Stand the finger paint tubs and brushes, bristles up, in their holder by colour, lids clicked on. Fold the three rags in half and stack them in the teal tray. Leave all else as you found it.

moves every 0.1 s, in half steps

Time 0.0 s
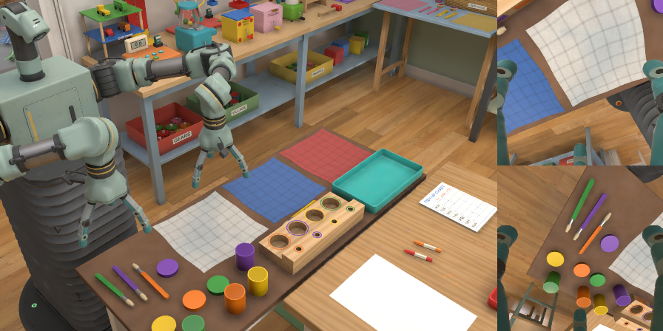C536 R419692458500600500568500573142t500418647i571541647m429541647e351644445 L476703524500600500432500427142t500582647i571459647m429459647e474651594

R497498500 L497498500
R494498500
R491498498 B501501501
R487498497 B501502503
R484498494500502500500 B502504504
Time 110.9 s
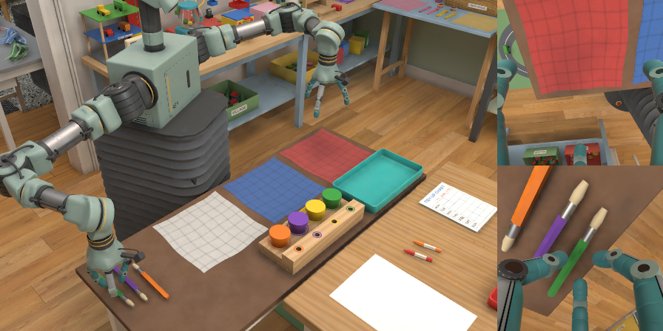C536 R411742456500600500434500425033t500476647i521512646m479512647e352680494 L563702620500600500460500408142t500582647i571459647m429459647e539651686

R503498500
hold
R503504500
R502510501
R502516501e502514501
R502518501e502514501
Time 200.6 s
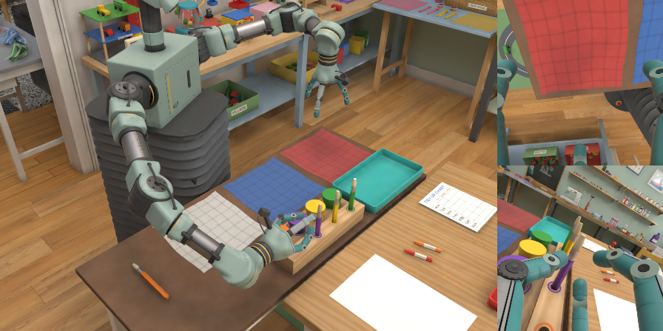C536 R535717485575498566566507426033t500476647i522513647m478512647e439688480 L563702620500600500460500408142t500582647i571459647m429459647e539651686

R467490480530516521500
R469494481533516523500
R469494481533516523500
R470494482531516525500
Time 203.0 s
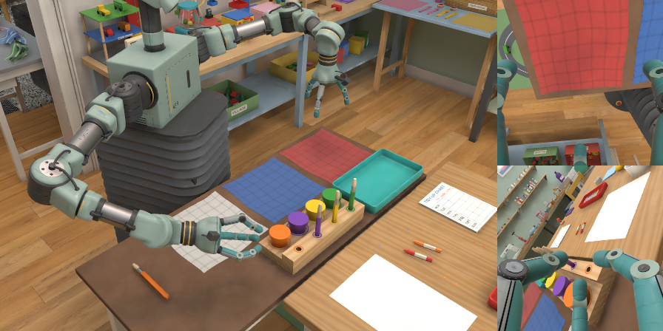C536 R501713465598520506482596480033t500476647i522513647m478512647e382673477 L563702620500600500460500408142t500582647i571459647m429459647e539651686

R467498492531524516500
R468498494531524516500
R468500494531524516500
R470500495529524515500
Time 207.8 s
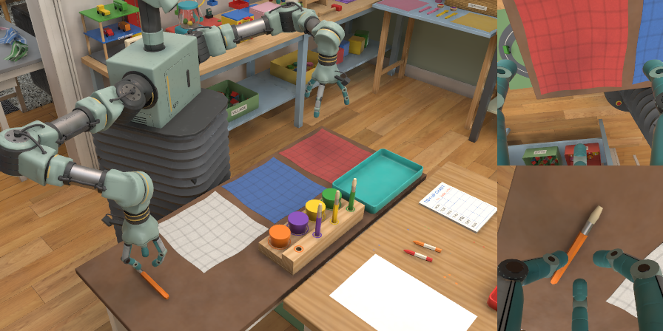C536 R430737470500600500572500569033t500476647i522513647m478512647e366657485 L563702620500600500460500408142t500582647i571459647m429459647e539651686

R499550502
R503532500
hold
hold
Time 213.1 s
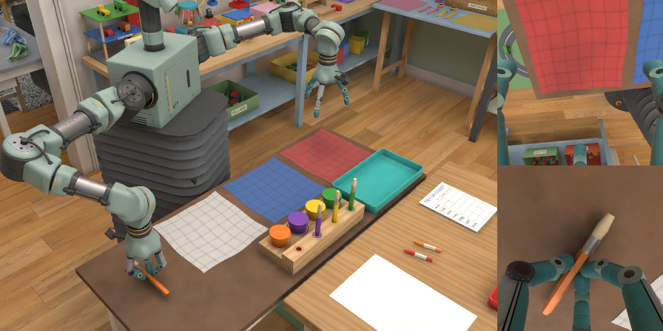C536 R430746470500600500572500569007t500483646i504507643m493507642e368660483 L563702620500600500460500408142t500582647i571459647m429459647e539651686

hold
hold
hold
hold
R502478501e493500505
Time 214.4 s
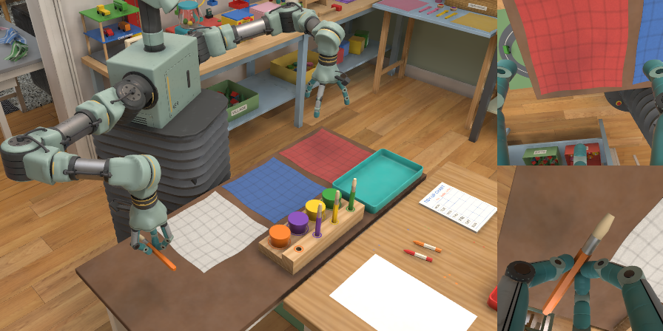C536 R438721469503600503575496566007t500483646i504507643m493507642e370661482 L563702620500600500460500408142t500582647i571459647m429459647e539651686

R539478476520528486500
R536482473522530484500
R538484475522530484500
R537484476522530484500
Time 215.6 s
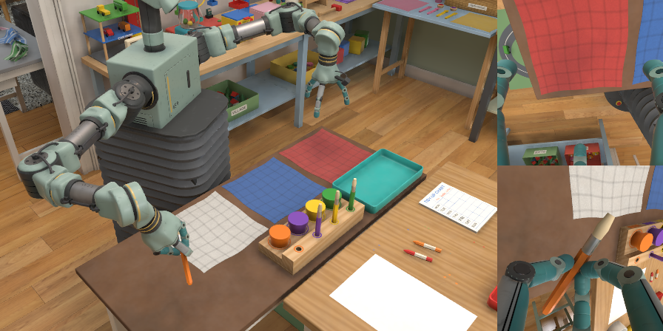C536 R458712458537586534589457512007t500483646i504507643m493507642e380669478 L563702620500600500460500408142t500582647i571459647m429459647e539651686

R546488487530524487500
R547488488530522487500
R549488490532522488500
R551488494532520488500
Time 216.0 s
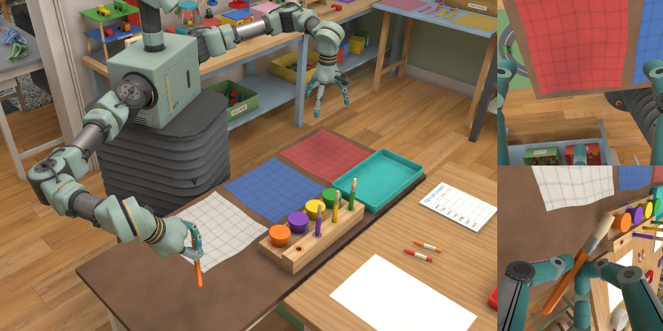C536 R465710456548577542586450494007t500483646i504507643m493507642e386673476 L563702620500600500460500408142t500582647i571459647m429459647e539651686

R552490495532520488500
R555490498533520489500
R557492499533518489500
R558492503535518491500
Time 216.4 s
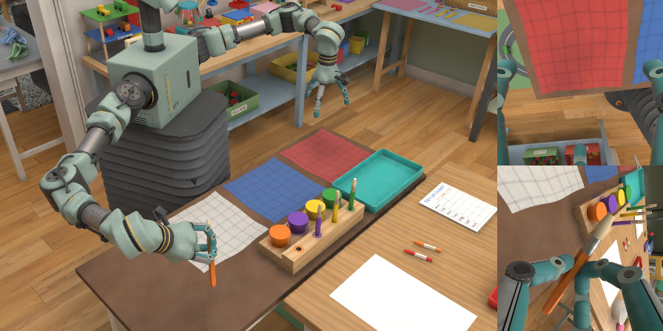C536 R474708455558564550581447474007t500483646i504507643m493507642e392678475 L563702620500600500460500408142t500582647i571459647m429459647e539651686

R559492506535516491500
R562492509536514492500e548524497
R565492511538514493500
R568494514538512493500
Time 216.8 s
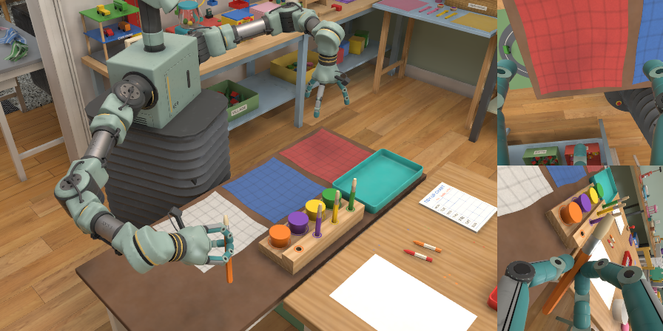C536 R486706456567548557574452454007t500483646i504507643m493507642e400682474 L563702620500600500460500408142t500582647i571459647m429459647e539651686

R569496518539512494500
R570498524538510496500
R573498529540508497500
R576498532538506499500
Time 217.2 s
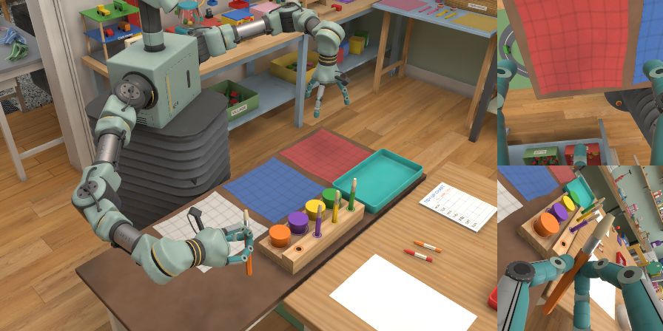C536 R498705459572532562570462439007t500483646i504507643m493507642e409688475 L563702620500600500460500408142t500582647i571459647m429459647e539651686

R578500536540504500500
R579500540540504500500
R578502544541502501500
R579504550540502503500
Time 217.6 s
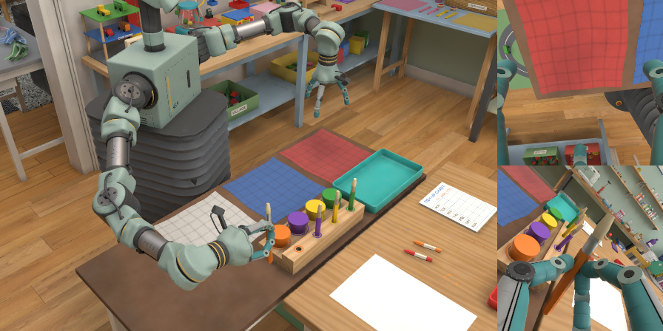C536 R509705464573519566569476431007t500483646i504507643m493507642e420693477 L563702620500600500460500408142t500582647i571459647m429459647e539651686

R579506553539500504500
R578508557536500505500
R573514556533500505500
R560524550523500504500
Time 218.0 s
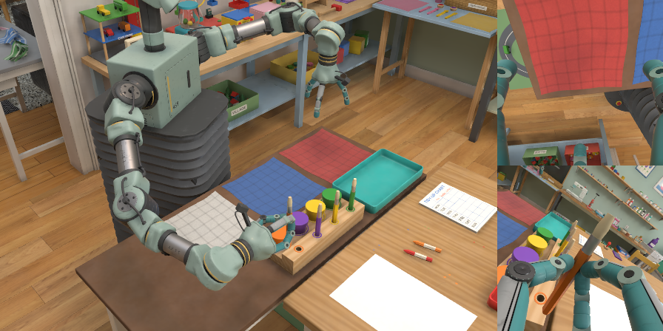C536 R524706474572503569569495428007t500483646i504507643m493507642e429699481 L563702620500600500460500408142t500582647i571459647m429459647e539651686

R547532544
R532532533504500501500
R521526524
R514516515
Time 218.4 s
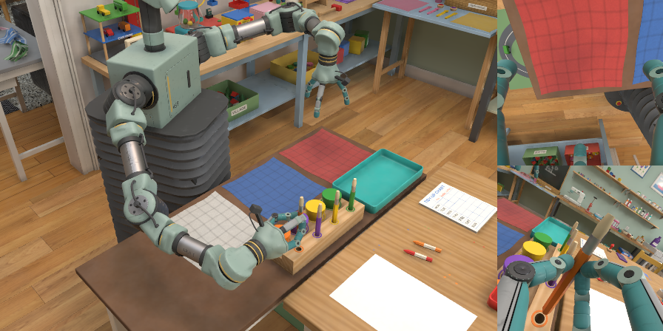C536 R530710480572500569569500428007t500483646i504507643m493507642e434704483 L563702620500600500460500408142t500582647i571459647m429459647e539651686

hold
hold
R500500503
hold
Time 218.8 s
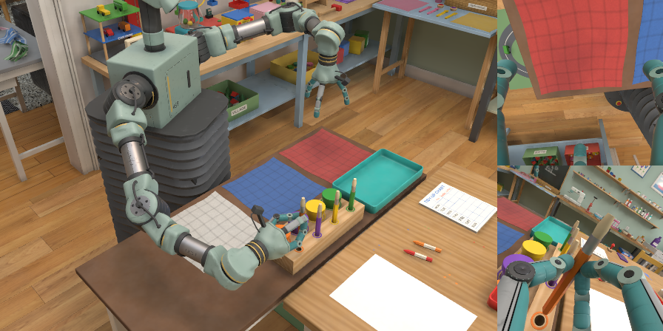C536 R531712481572500569569500428007t500483646i504507643m493507642e434704484 L563702620500600500460500408142t500582647i571459647m429459647e539651686

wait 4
R500500503
hold
hold
R502500504
hold
hold
R500506503
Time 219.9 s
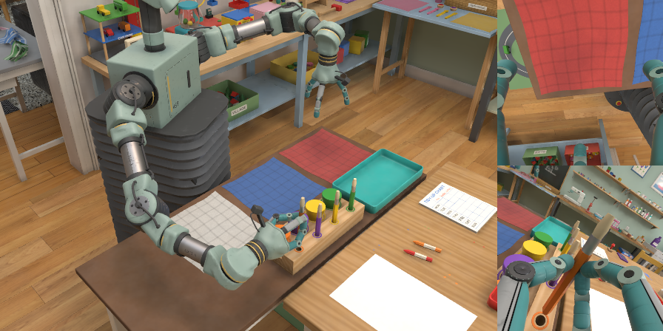C536 R531712481572500569569500428007t500483646i504507643m493507642e434704484 L563702620500600500460500408142t500582647i571459647m429459647e539651686

R500512503
R500516503
R502516504
R502516504
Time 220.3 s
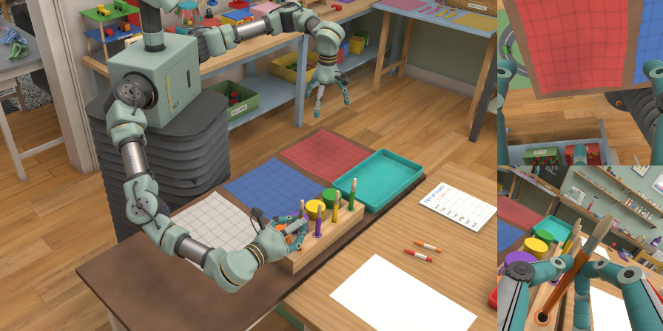C536 R531714481572500569569500428007t500483646i504507643m493507642e434705484 L563702620500600500460500408142t500582647i571459647m429459647e539651686

R500516503
R500514503
R502512501
R503510503
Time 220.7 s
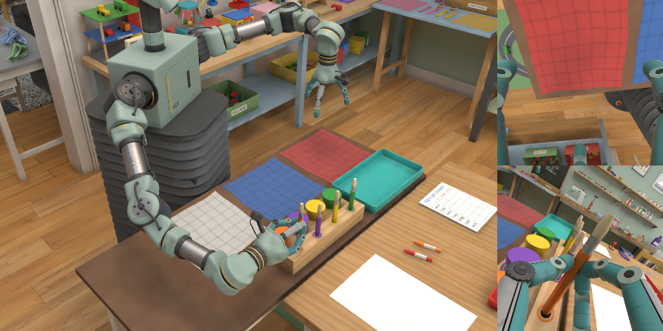C536 R531717481572500569569500428007t500483646i504507643m493507642e435706485 L563702620500600500460500408142t500582647i571459647m429459647e539651686

R503508503
R502506504
R500506503
R500508503
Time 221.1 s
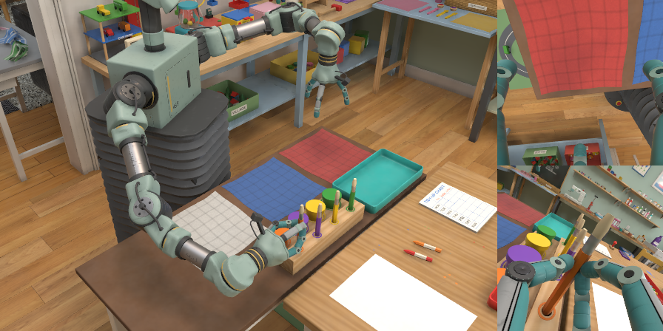C536 R531718481572500569569500428007t500483646i504507643m493507642e436706485 L563702620500600500460500408142t500582647i571459647m429459647e539651686

R500508503
R502508504
R502506504
R502504504
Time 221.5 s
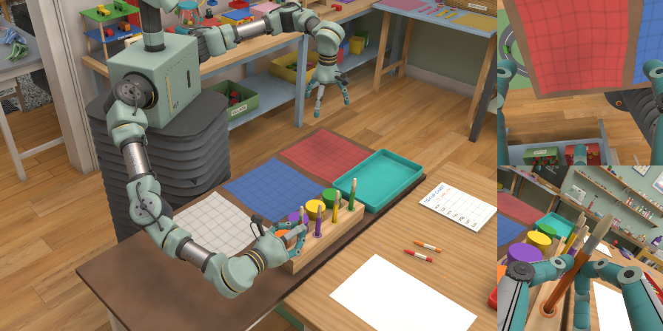C536 R531719481572500569569500428007t500483646i504507643m493507642e436707485 L563702620500600500460500408142t500582647i571459647m429459647e539651686

hold
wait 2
R502504501
R500510503
R500514503
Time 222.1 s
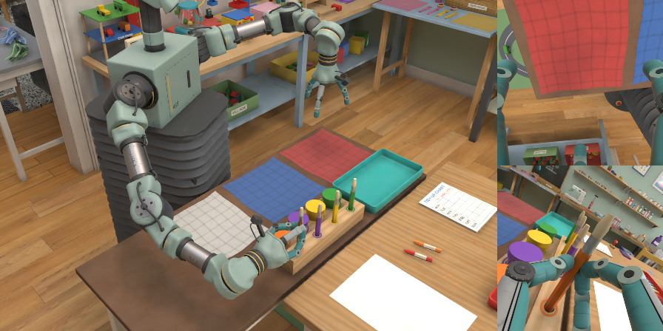C536 R531720481572500569569500428007t500483646i504507643m493507642e437707486 L563702620500600500460500408142t500582647i571459647m429459647e539651686

R502514504
R502514504
R502514504
R502514504
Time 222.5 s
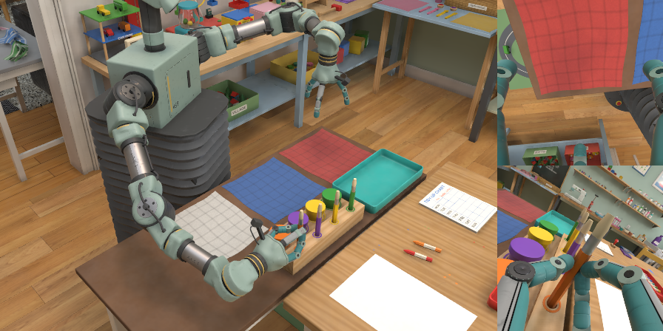C536 R531722481572500569569500428007t500483646i504507643m493507642e437708486 L563702620500600500460500408142t500582647i571459647m429459647e539651686

R500514503
R500512503
R500512503
hold
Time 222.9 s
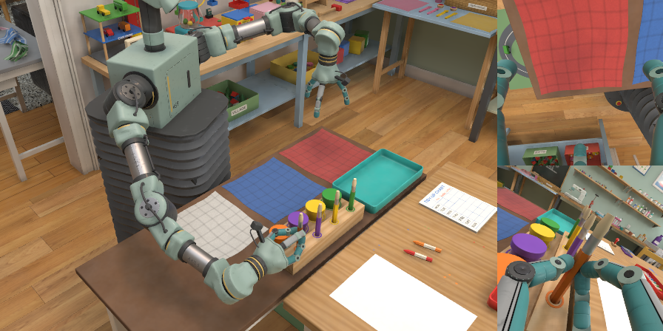C536 R531725481572500569569500428007t500483646i504507643m493507642e439708487 L563702620500600500460500408142t500582647i571459647m429459647e539651686

R502504504
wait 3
Rt500516492i488489491
Rt500510495i494493495m505494496
Rt500500498i507500501m495500501
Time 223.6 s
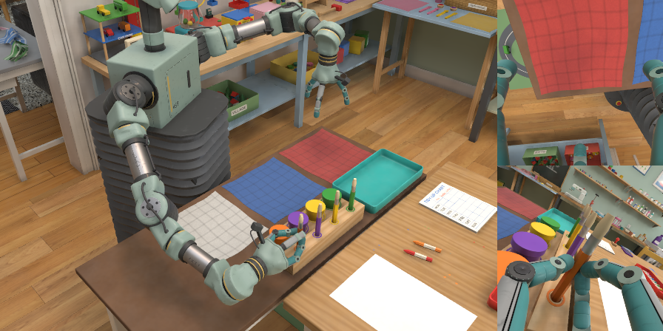C536 R531725481572500569569500428007t500483646i504507643m493507642e439708487 L563702620500600500460500408142t500582647i571459647m429459647e539651686

Rt500493501i515505504m487504504
Rt500492501i517506504m486505504
Ri514505503m488505503
Rt500497500i506502501m495503501
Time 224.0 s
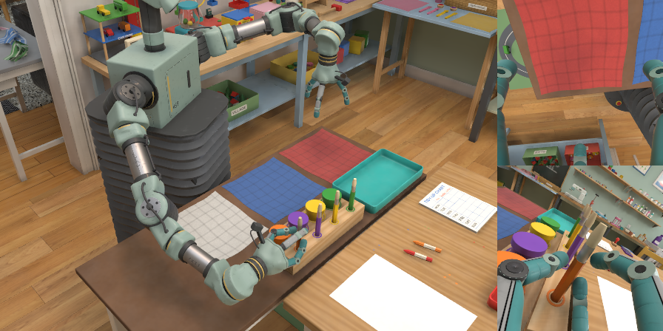C536 R531725481572500569569500428031t500476647i520512646m480511646e439708487 L563702620500600500460500408142t500582647i571459647m429459647e539651686

hold
Rt500501500m501500500
Ri499500500
hold
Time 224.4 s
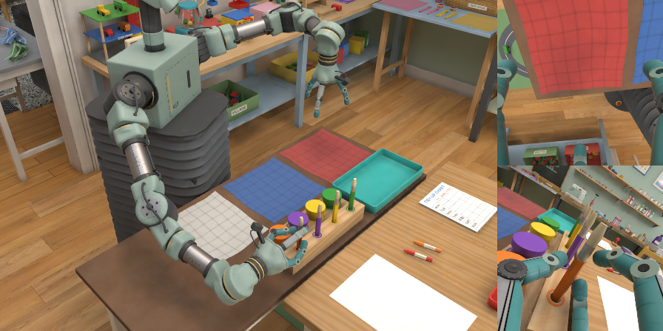C536 R531725481572500569569500428033t500476647i522512647m479513646e439708487 L563702620500600500460500408142t500582647i571459647m429459647e539651686

hold
hold
hold
hold
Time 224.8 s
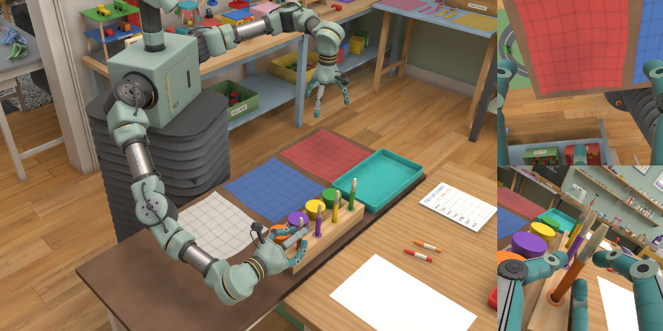C536 R531725481572500569569500428033t500476647i521512647m479512646e439708487 L563702620500600500460500408142t500582647i571459647m429459647e539651686

R487496491 L495502493500492500500t500493500i494503500m506503500
R474488478 L488504484500484500500t500488500i489506500m511506500
R461468463499500502500 L477506472500474500500t500489500i490506500m510506500
R456450462496498502500 L471506464500466500500t500491500i491506500m509506500
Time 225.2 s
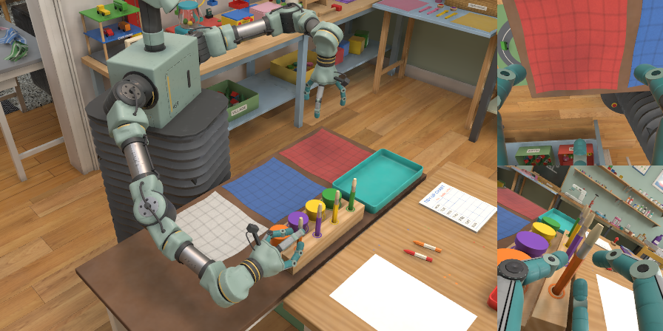C536 R528724478572500569569500428033t500476647i521512647m479512646e438707486 L562703618500600500465500406129t500573647i563464647m437464647e540651685

R457446468489496504500 L466508457500460500500t500494500i491506500m509506500
R459454477479494506500 L461508453500456500500t500495500i490506500m510506500
R462470486471490509500 L460508452499454502500t500495500i490505500m510505500
R461480490464488511500 L460508452499452502500t500493500i490505500m510505500
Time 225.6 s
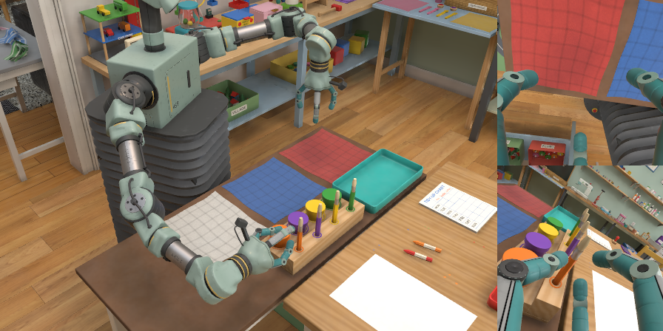C536 R521717472571507570571497429033t500476647i521512647m479512646e431700481 L555704610500600500488500401106t500564647i552470647m448471647e541653679

R464484493464488511500 L460508452499452502500t500492500i490505500m510505500
R463486494461488511500 L458508450500454500500t500492500i490506500m510506500
R463488497464486511500 L458508450500454500500t500492500i490506500m510506500
R462488498463484512500 L458508450500454500500t500491500i490506500m510506500
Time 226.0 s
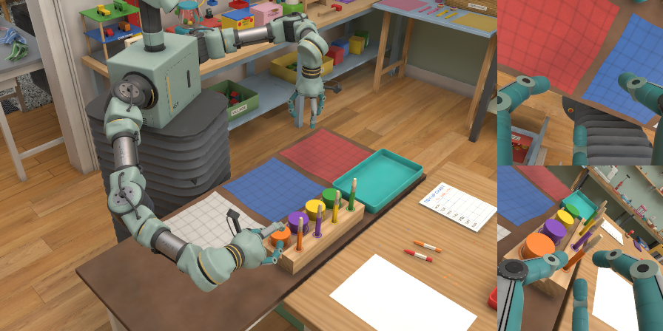C536 R513714470564529571577485438032t500476647i521512647m479512646e426692478 L547705601500600500519500402080t500554647i539478647m461478647e542655671

R459490501464484511500 L460508452500454500500t500491500i489506500m511506500e506522436
R459490501464484511500 L460510452500454500500t500489500i495503500m505503500e504522435
R458492503464482511500 L458508450499454502500t500488500i495503500m505503500
R459492504464480511500 L458508450499452502500t500488500
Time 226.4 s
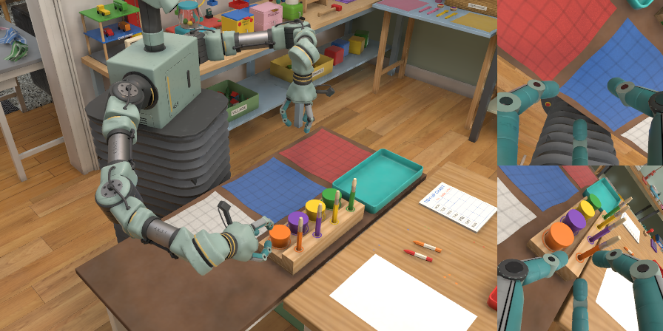C536 R507713470556546569582479447032t500476647i521512647m479512646e421686475 L540706593500600500542500409059t500543647i530482647m470482647e543659663

R458496509464480511500 L460508452499452502500t500496499i493504498m507504498
R458496509465480509500 L460508452500454500500t500489496i483510493m517510493
R458498511465480509500 L458508450500454500500t500497500i501500500m499500500
R457498513467478511500 L458508450500454500500i505497502m495497502
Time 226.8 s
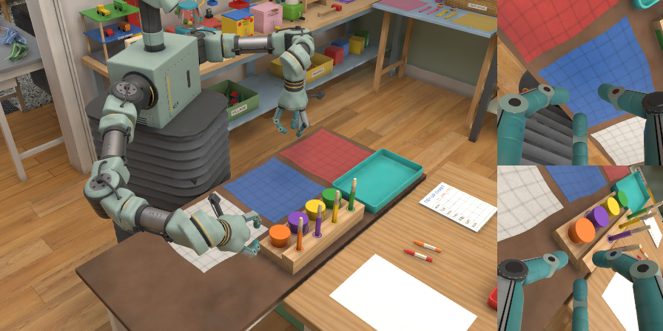C536 R498713470544565562590474464032t500476647i521512647m479512646e415680474 L532707583500600500568500427033t500530645i519489643m481489643e543662653

R456500514467476511500 L460510452500454500500
R456500517468476509500 L460510452500454500500
R455502519468476509500 L459512453500454500500
R456504520469474508500 L459516453499452502500
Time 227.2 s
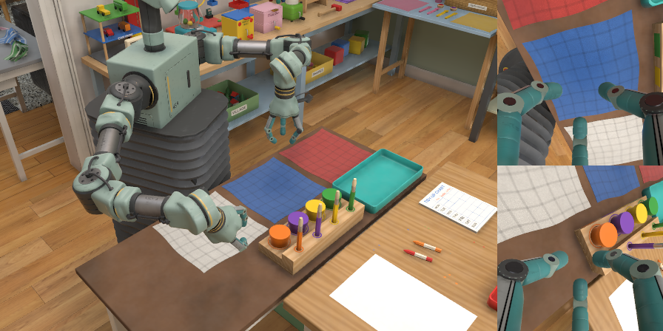C536 R489713472532578553595474482032t500476647i521512647m479512646e410677473 L525709575500600500586500448047t500532647i527484647m473484647e541665643

R455506522469474508500 L459518456499452502500
R456506523469472508500 L460520457500452500500
R455506524469472508500 L459520456500454500500
R455508527472470508500 L457518455500454500500
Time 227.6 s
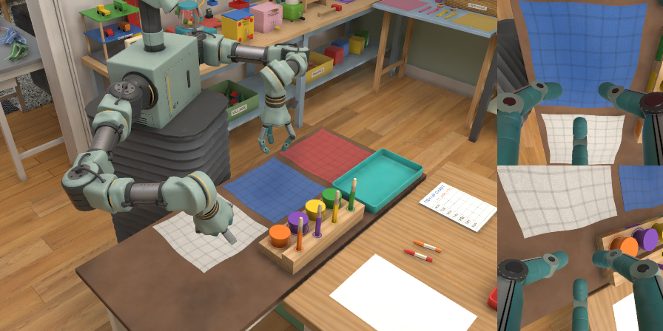C536 R481715476520588542597476503032t500476647i521512647m479512646e404674473 L517712567500600500597500475047t500532647i527484647m473484647e539670634

R454510529472470508500 L457518455500454500500
R452512530473470506500 L459518456500454500500e471512435
R451512532473470506500 L459520456500454500500e470506437
R451512535475470505500 L459520456499454502500e471506442
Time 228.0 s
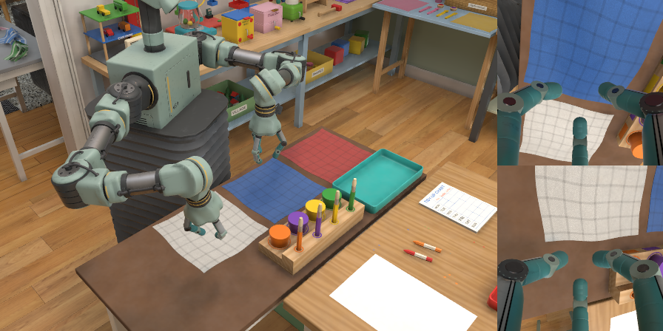C536 R472717480511595530596482523032t500476647i521512647m479512646e399673474 L509715559500600501600500502047t500532647i527484647m473484647e535673624

R452514537475468505500 L459518456499454502500
R450516539475468505500 L459518456499454502500
R450518542476466506500 L459520456500454500500e462506437
R449518540478466504500 L460518455500454500500
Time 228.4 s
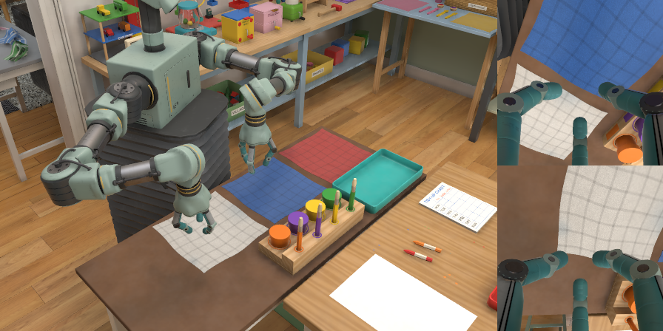C536 R463720486504599516590489543032t500476647i521512647m479512646e393671474 L502718551500600500596500529047t500532647i527484647m473484647e530675616

R448520545479464503500 L459520456500454500500e459502440
R446522546479466503500 L459522456498454499500e456508441
R449528546482468503500 L460532457498458499500e458510448
R455532543487472502500 L462542459500464500500e457512449
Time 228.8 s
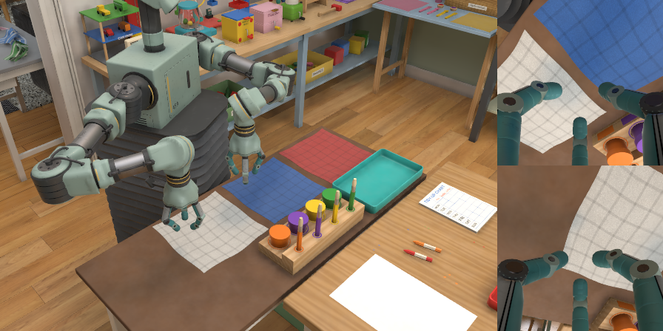C536 R453724493501600503579497561032t500476647i521512647m479512646e387671476 L494722543500600500584500554047t500532647i527484647m473484647e524676607

R464544535493480502500 L466554463499472502500e460524457
R474552527 L471558467499478502500e459536459
R483552520 L478554473499484502500e464534466
R491540513 L485544481500488500500e470526474
